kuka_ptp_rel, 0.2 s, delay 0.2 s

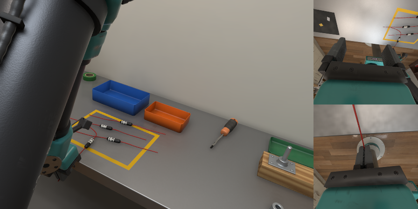R joints -32 43 144 -113 25 135, 400 43 -2, 25 4 -97, 15 -99 0, 2. L joints -5 23 93 -22 67 14, 607 330 253, 0 0 -100, 0 -100 0, 94. Camera 106 -329 467, 79 37 -48, 48 -87 12

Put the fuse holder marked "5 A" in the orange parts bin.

R: PTP_REL {A1 -1.15, A2 -1.56, A3 -0.38, A4 5.15, A5 -0.75, A6 -4.39}
R: GRIP(0.4)
